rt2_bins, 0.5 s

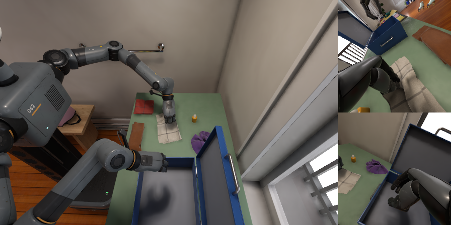R 583 -170 194, -1 26 -96, 100 2 0, 22, tips 17 27 123, 25 66 125, 6 66 124, -14 66 121. L 612 150 49, 1 -1 -100, -21 98 -1, 0, tips 16 -35 124, 24 -49 124, 6 -49 125, -13 -47 121. Base. Camera 666 -450 825, -5 65 -76, 100 5 -2

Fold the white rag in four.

0 128 128 128 128 128 128 195 128 128 128 128 128 128 128 128 128 128 128 128 128 128 140 131 128 128 253 128 128 128 128 128 128 128 128 128 128 128 128 128 128 128
